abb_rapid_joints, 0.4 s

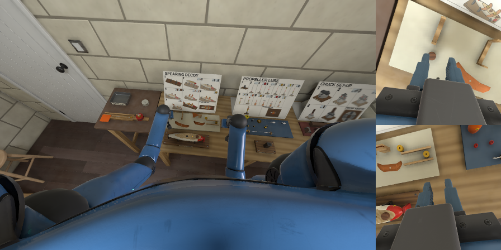R joints 14 -9 124 0 -91 0, 447 -308 157, 41 -10 -91, -25 -97 0, 25. L joints -18 19 75 -7 -73 18, 615 65 70, 38 -1 -93, -2 -100 0, 33. Torso joints 775. Camera 96 -9 863, 48 -7 -87, -15 -99 0
T_ROB_R: MoveAbsJ [14.2,-8.7,124.5,0.0,-90.8,0.1], vmax, fine, tool0;
T_ROB_R: g_MoveTo 24.6;
T_ROB_L: MoveAbsJ [-18.4,19.2,75.3,-6.7,-73.2,17.9], vmax, fine, tool0;
T_ROB_L: g_MoveTo 33.0;
Set_torso [775.4];

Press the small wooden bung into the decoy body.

T_ROB_L: MoveAbsJ [-16.8,20.7,69.2,-6.9,-68.2,18.8], vmax, fine, tool0;
